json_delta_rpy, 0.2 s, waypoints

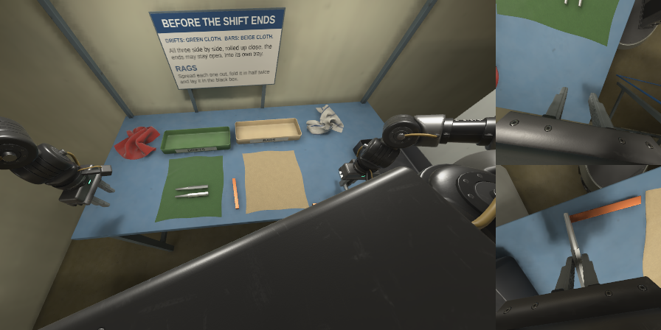R 236 -513 58, 1 0 -100, 38 93 0, 15. L 491 328 141, 1 0 -100, -95 30 0, 40. Base. Head -23 57. Camera 113 -28 669, 50 -21 -84, -39 -92 0

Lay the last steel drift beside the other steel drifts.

{"right": {"position": {"x": 17.5, "y": 45.8, "z": 13.3}, "rotation": {"roll": 0.2, "pitch": 0.5, "yaw": -7.0}, "grip": 0.07}, "left": {"position": {"x": 1.1, "y": 0.6, "z": -0.8}, "rotation": {"roll": 0.0, "pitch": 0.1, "yaw": 0.0}}, "head": {"pan": 0.1, "tilt": 0.0}}
